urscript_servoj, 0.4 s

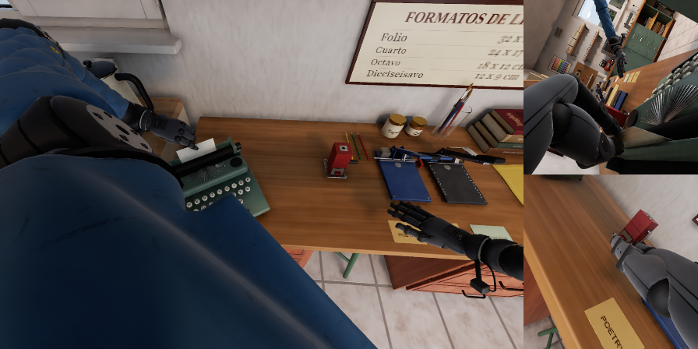R joints 79 7 -148 43 -151 -39 -117, 562 -63 856, 4 19 -98, 18 96 19, 28, tips 58 103 74, 33 142 97, 6 153 102, -22 144 97. L joints 27 94 -95 69 26 79 5, 244 586 965, 56 -25 -79, -25 86 -45, 0, tips 16 -35 124, 24 -48 124, 6 -45 64, -14 -43 56. Torso joints 480. Camera 78 58 1476, 40 45 -80, 75 -66 0
servoj([1.3794, 0.1175, -2.5759, 0.7422, -2.6304, -0.6855, -2.0384]) # right
rq_move(180) # right
set_thumb([0.058, 0.103, 0.074]) # right
set_index([0.033, 0.142, 0.097]) # right
set_middle([0.006, 0.153, 0.102]) # right
set_ring([-0.022, 0.144, 0.097]) # right
servoj([0.4793, 1.6488, -1.6592, 1.2024, 0.4539, 1.3840, 0.0891]) # left
rq_move(255) # left
set_thumb([0.016, -0.035, 0.124]) # left
set_index([0.024, -0.048, 0.124]) # left
set_middle([0.006, -0.045, 0.064]) # left
set_ring([-0.014, -0.043, 0.056]) # left
set_torso([0.480])

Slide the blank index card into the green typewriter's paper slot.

rq_move(181) # right
set_thumb([0.057, 0.103, 0.074]) # right
rq_move(237) # left
set_thumb([0.017, -0.031, 0.124]) # left
set_index([0.024, -0.061, 0.125]) # left
set_middle([0.006, -0.044, 0.073]) # left
set_ring([-0.013, -0.041, 0.066]) # left
